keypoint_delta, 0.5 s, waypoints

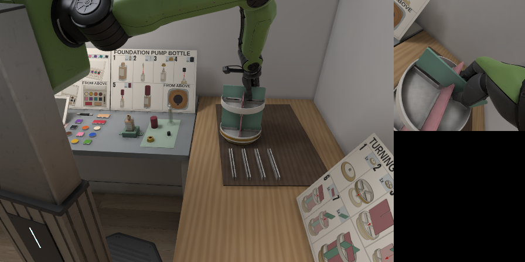R 204 471 955, 19 98 2, 15 -5 99, 0, tips 16 39 124, 24 53 125, 6 53 124, -10 43 56. Base. Camera 670, 0 55 83, 100 0 0

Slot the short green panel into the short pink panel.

R497516501500501503500501503t501516494i498494498m500494497
